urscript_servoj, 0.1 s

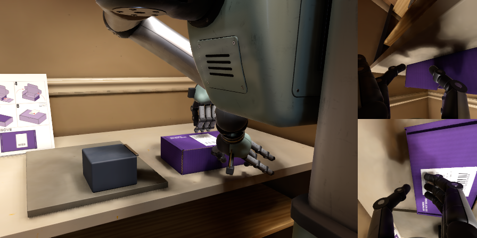R joints 108 26 -118 105 -64 -1 -12, 553 -119 110, 20 1 -98, -98 -1 -20, 29, tips 0 -24 145, 23 23 146, 0 22 146, -23 23 146. L joints 92 -6 -124 121 -46 -59 69, 374 -144 37, 52 -47 -71, 70 72 3, 50, tips 0 35 145, 23 -103 129, 0 -33 147, -23 -101 131. Torso joints 678. Base. Camera -266 335 321, 89 -41 -20, -41 -91 2
servoj([1.8841, 0.4468, -2.0544, 1.8347, -1.1193, -0.0133, -0.2163]) # right
rq_move(197) # right
set_thumb([0.000, -0.024, 0.145]) # right
set_index([0.023, 0.023, 0.146]) # right
set_middle([0.000, 0.022, 0.146]) # right
set_ring([-0.023, 0.023, 0.146]) # right
servoj([1.5970, -0.1130, -2.1618, 2.1061, -0.8016, -1.0242, 1.2049]) # left
rq_move(153) # left
set_thumb([0.000, 0.035, 0.145]) # left
set_index([0.023, -0.103, 0.129]) # left
set_middle([0.000, -0.033, 0.147]) # left
set_ring([-0.023, -0.101, 0.131]) # left
set_torso([0.678])
set_base([0.000, 0.000, 0.0000])

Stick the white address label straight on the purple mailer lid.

servoj([1.8516, 0.4309, -2.0634, 1.8071, -1.0980, -0.0363, -0.2331]) # right
rq_move(195) # right
set_thumb([0.000, -0.025, 0.145]) # right
set_middle([0.000, 0.022, 0.147]) # right
set_ring([-0.023, 0.023, 0.147]) # right
servoj([1.5957, -0.1075, -2.1641, 2.1037, -0.7967, -1.0310, 1.2037]) # left
rq_move(154) # left
set_thumb([0.000, 0.034, 0.145]) # left
set_index([0.023, -0.102, 0.130]) # left
set_ring([-0.023, -0.103, 0.128]) # left
set_base([0.000, 0.000, -0.0002])
